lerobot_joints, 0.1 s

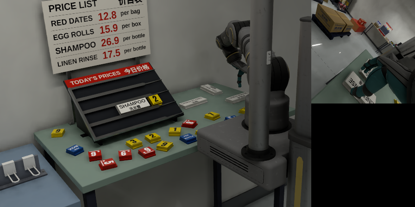R joints 27 65 -4 47 163 -101 -32, 436 -282 47, -3 0 -100, -100 -7 2, 54, tips 13 6 104, 18 72 105, 4 72 105. Torso joints 512. Base. Camera -725 858 574, 81 -48 -34, -53 -85 -7
{"j1.pos": 26.7, "j2.pos": 64.8, "j3.pos": -3.9, "j4.pos": 46.6, "j5.pos": 163.3, "j6.pos": -101.5, "j7.pos": -32.2, "grip.pos": 67, "thumb_x.pos": 12.6, "thumb_y.pos": 5.6, "thumb_z.pos": 104.4, "index_x.pos": 17.9, "index_y.pos": 72.2, "index_z.pos": 105.2, "middle_x.pos": 3.6, "middle_y.pos": 72.2, "middle_z.pos": 105.1, "t1.pos": 511.8, "forward.pos": 0.0, "left.pos": 0.0, "turn_left.pos": 0.0}

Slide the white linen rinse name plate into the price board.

{"j1.pos": 29.1, "j2.pos": 69.4, "j3.pos": -0.5, "j4.pos": 41.3, "j5.pos": 160.9, "j6.pos": -103.0, "j7.pos": -30.1, "grip.pos": 67, "thumb_x.pos": 12.6, "thumb_y.pos": 4.9, "thumb_z.pos": 104.4, "index_x.pos": 17.8, "index_y.pos": 72.2, "index_z.pos": 105.1, "middle_x.pos": 3.7, "middle_y.pos": 72.4, "middle_z.pos": 105.2, "t1.pos": 511.8, "forward.pos": -0.1, "left.pos": 0.0, "turn_left.pos": 0.0}
